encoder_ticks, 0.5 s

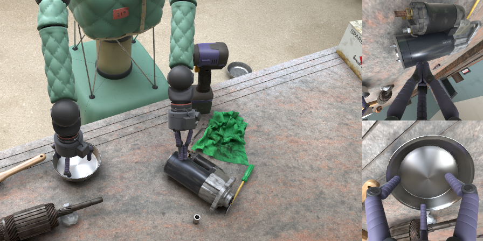R joints 25 79 2 39 -23 53 -13, 660 -421 478, 0 0 -100, 0 100 0, 99. L joints -15 98 -2 32 -36 24 4, 814 -118 546, 57 -19 -80, 51 84 16, 2. Torso joints 21. Camera 1490 -629 1648, -54 39 -74, 48 87 11
2335,2944,2071,2496,1790,2650,1905,99,1877,3159,2027,2408,1634,2321,2097,2,21

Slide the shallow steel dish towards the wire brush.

2315,2856,2082,2557,1831,2677,1936,60,1877,3160,2029,2407,1631,2319,2101,0,21
